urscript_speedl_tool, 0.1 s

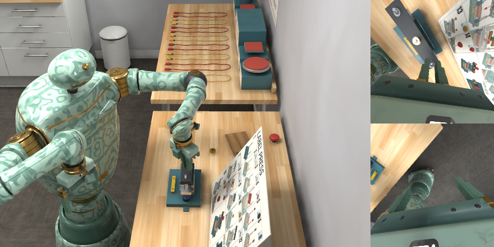R -345 1004 954, 0 100 0, -55 0 -84, 110. L -25 1154 1244, 9 99 7, 67 -1 -74, 14. Base. Camera 2147, -2 61 79, 100 3 0

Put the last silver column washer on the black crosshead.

speedl(in_tool([0.000, 0.000, 0.000, 0.00, 0.00, 0.00]), a=5) # right
rq_move(0) # right
speedl(in_tool([-0.017, 0.009, 0.007, 0.00, 0.00, 0.00]), a=5) # left
rq_move(229) # left
set_base([0.000, 0.000, 0.00])
